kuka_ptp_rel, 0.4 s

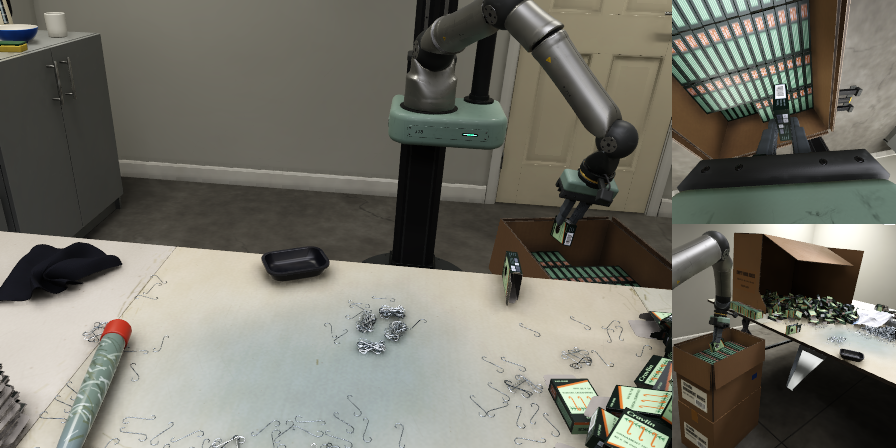R joints -20 62 27 80 -25 64 -133, 472 317 721, -28 -19 -94, 11 -98 16, 18. Torso joints 460. Base. Camera 1711 -53 1269, -89 -11 -44, -13 99 3

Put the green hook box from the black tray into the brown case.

PTP_REL {A1 -2.87, A2 8.30, A3 4.56, A4 -6.38, A5 2.57, A6 2.40, A7 -4.93}
GRIP(11.1)
